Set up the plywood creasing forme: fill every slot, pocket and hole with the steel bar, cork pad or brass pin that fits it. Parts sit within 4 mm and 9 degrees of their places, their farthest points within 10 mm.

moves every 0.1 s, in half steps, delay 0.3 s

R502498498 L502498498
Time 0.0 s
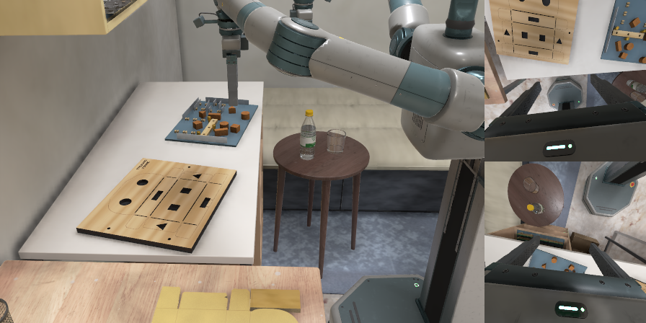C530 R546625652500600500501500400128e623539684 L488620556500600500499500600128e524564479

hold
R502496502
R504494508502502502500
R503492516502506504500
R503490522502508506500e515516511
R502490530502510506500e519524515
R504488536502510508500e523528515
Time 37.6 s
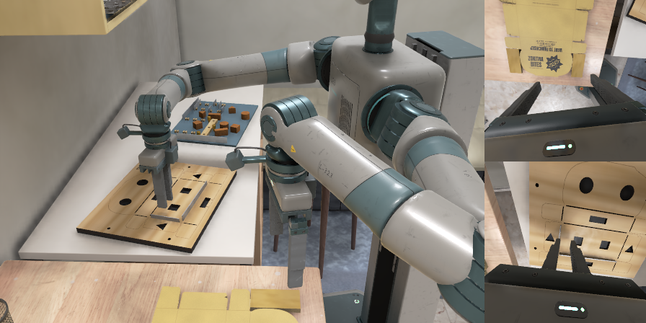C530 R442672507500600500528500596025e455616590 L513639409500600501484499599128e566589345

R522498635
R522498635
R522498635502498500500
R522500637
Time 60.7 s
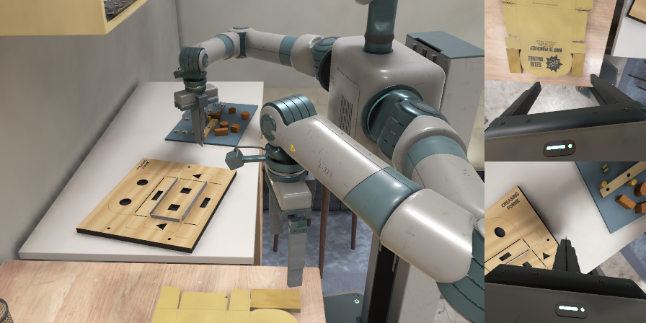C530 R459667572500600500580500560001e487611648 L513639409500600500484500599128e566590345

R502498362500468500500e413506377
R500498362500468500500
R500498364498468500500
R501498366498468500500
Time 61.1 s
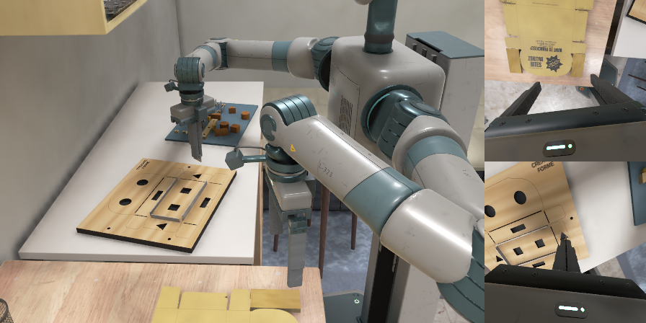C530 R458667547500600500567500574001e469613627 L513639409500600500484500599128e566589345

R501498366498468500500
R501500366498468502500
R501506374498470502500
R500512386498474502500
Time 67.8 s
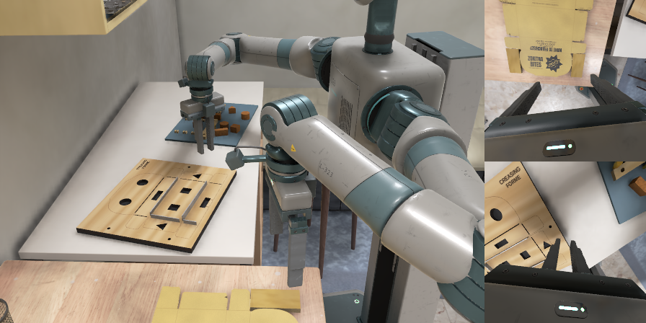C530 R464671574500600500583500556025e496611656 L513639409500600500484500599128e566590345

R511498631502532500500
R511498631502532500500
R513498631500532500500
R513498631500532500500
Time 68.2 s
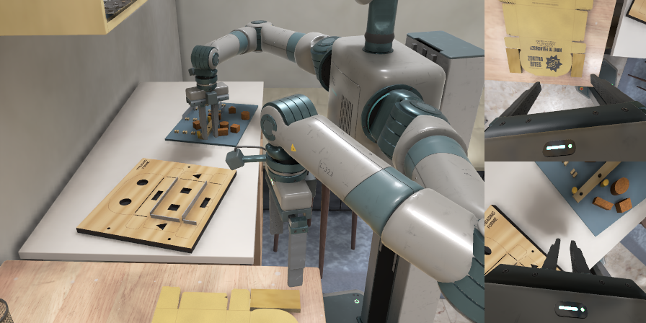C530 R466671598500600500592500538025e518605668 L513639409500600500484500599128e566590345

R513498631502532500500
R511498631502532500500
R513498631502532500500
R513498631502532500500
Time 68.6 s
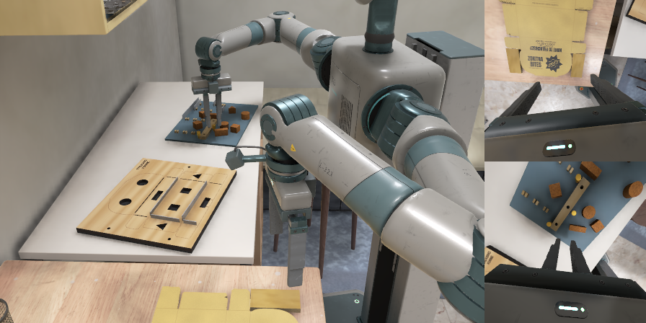C530 R468671621500600499598500519025e537599674 L513639409500600500484500599128e566590345

R513498631502532500500
R513500629502530502500e552488505
R511500621502528502500
R510502611500528502500
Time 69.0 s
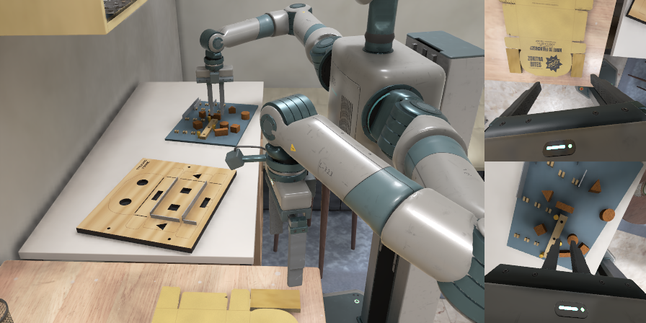C530 R470671645501600500600499499025e549594676 L513639409500600500484500599128e566590345

R509508595500524500500
R510510581502520500500
R507514560502514500500
R506516542502510500500
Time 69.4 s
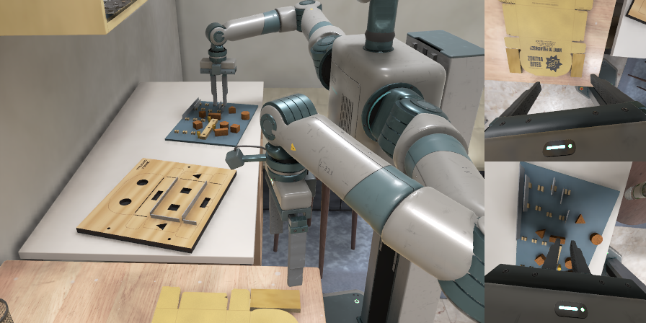C530 R471671666500600499598500481025e556593677 L513639409500600500484500599128e566589345

R505516524502506500500
R503514512502504500500
hold
hold
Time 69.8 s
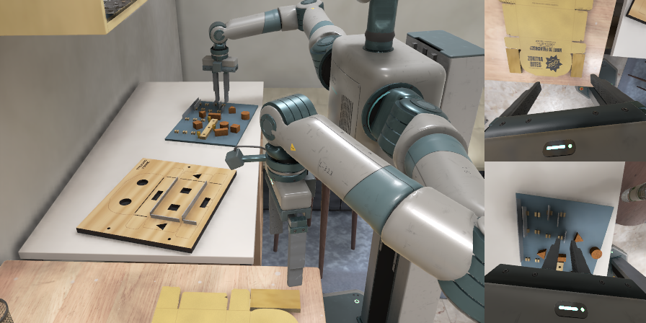C530 R472674677500600499596500473025e556592677 L513639409500600500484500599128e566589345

hold
hold
hold
R502498498
R502498496
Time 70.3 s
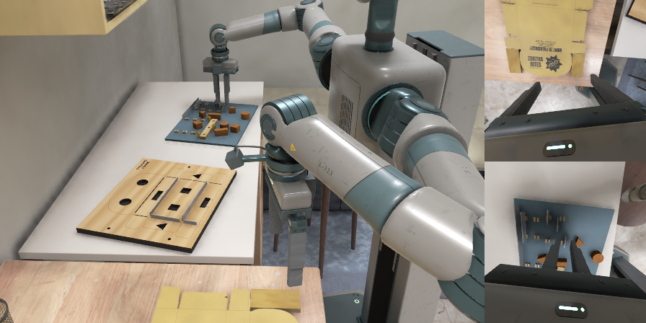C530 R472676678500600500596500471025e556592677 L513639409500600500484500599128e566589345

hold
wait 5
R502508498500500500486
R502518498
R502526498
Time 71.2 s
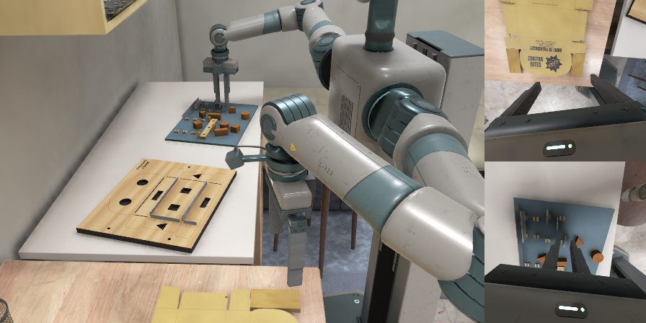C530 R472676678500600500596500471025e556592677 L513639409500600500484500599128e566589345

R502526500
R502520500
R502514498
hold
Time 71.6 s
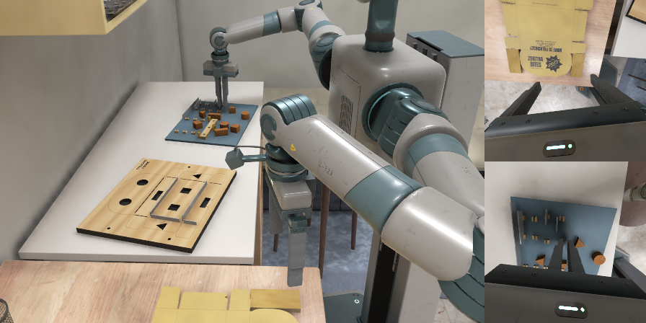C530 R472680678500600500596500471011e555593677 L513639409500600500484500599128e566589345

R502502498
hold
R502498500500500500488
hold
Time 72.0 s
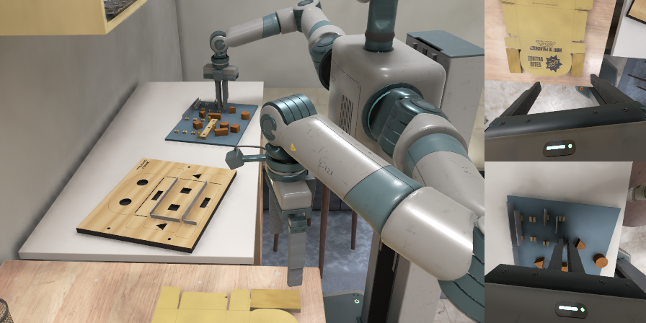C530 R472682677500600500596500471011e554593677 L513639409500600500484500599128e566589345

hold
hold
hold
hold
R502482498
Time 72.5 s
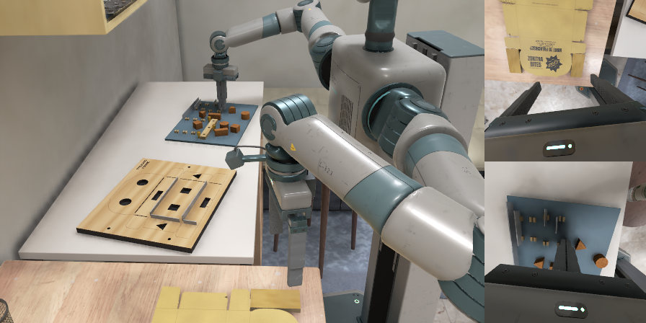C530 R472682678500600500596500471001e554593677 L513639409500600500484500599128e566589345

R502466498
R502444498
R500430492500496500500
R496434460500486500500e504504500
R490448419500474500500
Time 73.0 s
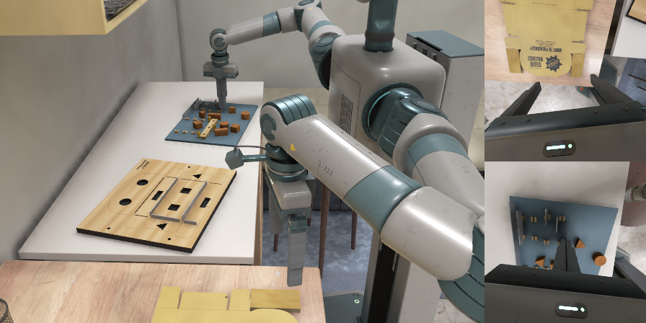C530 R472678677500600500596500471001e555592677 L513639409500600500484500599128e566589345

R486468385500464500500
R487482371500458500500
R490492365498456500500
R492496363498456500500
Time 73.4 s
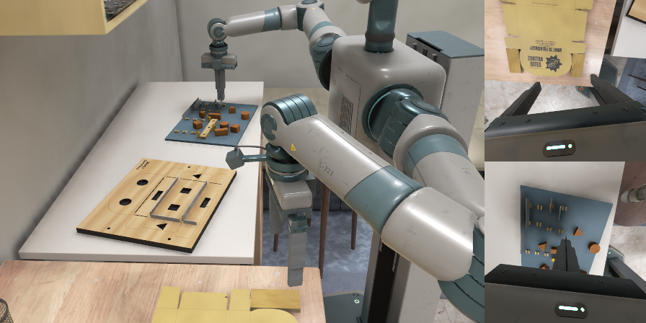C530 R471668666500600500599500484001e555593676 L513639409500600500484500599128e566589345

R494498361498456500500
R494498361498456500500
R496498364498456500500
R498498364498456500500
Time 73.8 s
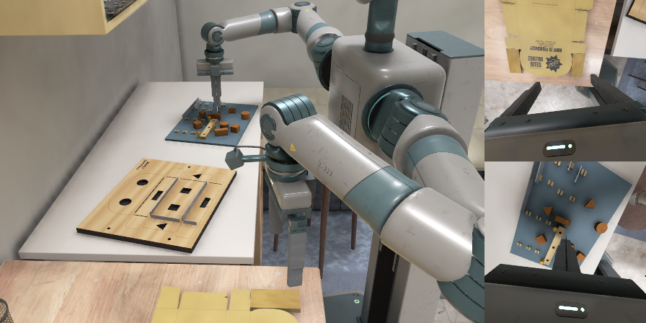C530 R469667642500600500599500512001e546595676 L513639409500600500484500599128e566589345

R500498362498456500500
R502498362500456500500
R502498362500456500500e386532462
R504498364500456500500
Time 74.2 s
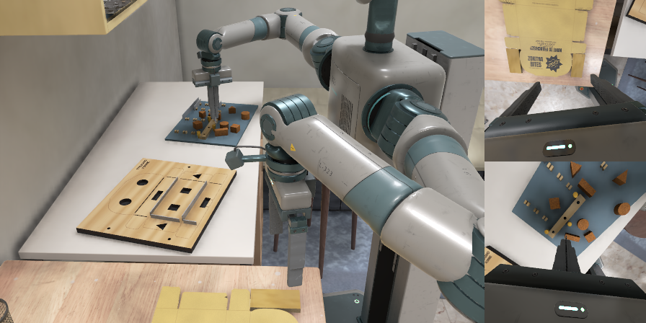C530 R468667617500600500592500538001e532600673 L513639409500600500484500599128e566589345

R506498364498454500500
R508498364498454500500
R510498364498454500500
R510498364498456500500
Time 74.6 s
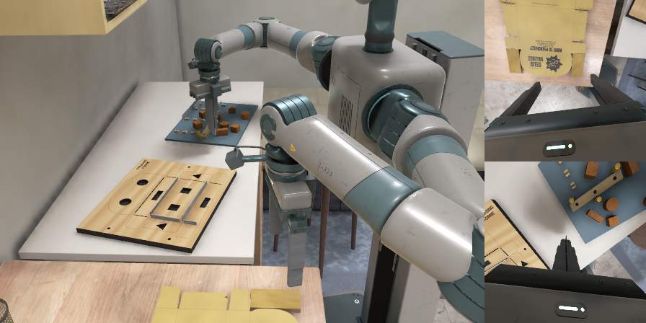C530 R468667593500600501578500562001e511606665 L513639409500600500484500599128e566589345

R512498362500454500500e375522399
R514500365500454500500
R515504375500456500500
R514512387498460500500
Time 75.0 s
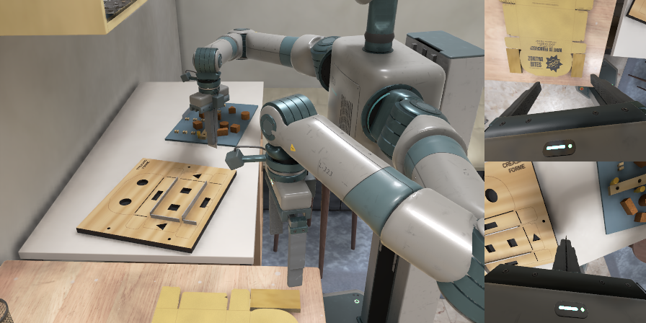C530 R469667568500600500557500582001e489611650 L513639409500600500484500599128e566589345

R513522407498468498500
R512532427498474500500
R507536454498484500500
R505538478
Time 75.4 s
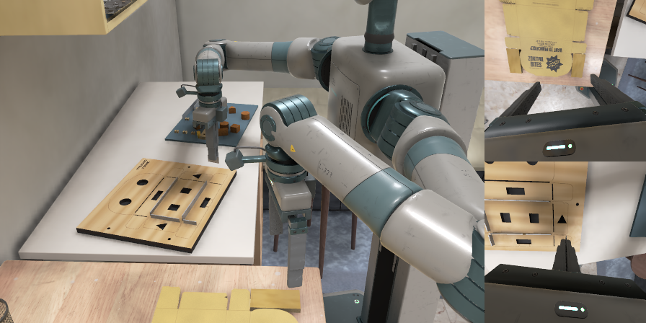C530 R472669547500600501535500594001e472615630 L513639409500600500484500599128e566590345

R502530494
R502522500
hold
hold
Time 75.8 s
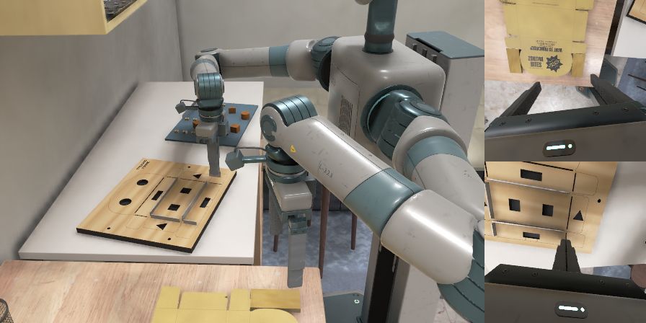C530 R472676541500600500528500596001e469620624 L513639409500600500484500599128e566590345

R502500502
hold
hold
hold
hold
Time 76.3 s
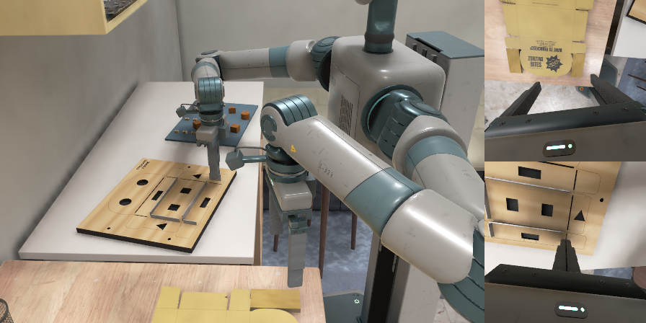C530 R472677541500600500528500596001e470621625 L513639409500600500484500599128e566590345

R502500504
hold
hold
hold
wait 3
